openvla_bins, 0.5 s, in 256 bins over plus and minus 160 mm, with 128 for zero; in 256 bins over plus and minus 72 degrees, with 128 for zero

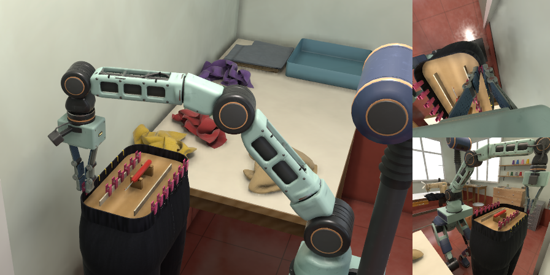R -299 112 1442, -6 86 51, -94 -22 26, 11. Base. Camera 1868, 6 -86 -51

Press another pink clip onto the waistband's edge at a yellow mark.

128 128 128 128 128 128 45 128 128 128
